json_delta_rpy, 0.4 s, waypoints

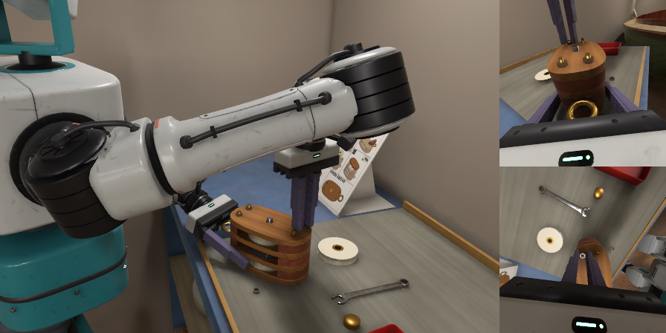R 481 -148 134, 0 0 -100, -100 5 0, 18. L 438 -60 34, 25 -92 -31, -96 -26 0, 98. Base. Camera -59 -652 552, 58 72 -38, 79 -62 1

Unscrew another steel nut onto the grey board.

{"right": {"position": {"x": -0.1, "y": 0.2, "z": 0.1}, "rotation": {"roll": 0.0, "pitch": 0.0, "yaw": 7.0}, "grip": 0.00}, "left": {"position": {"x": 0.3, "y": 0.2, "z": 0.7}, "rotation": {"roll": -0.1, "pitch": -0.1, "yaw": 0.1}, "grip": 0.69}}
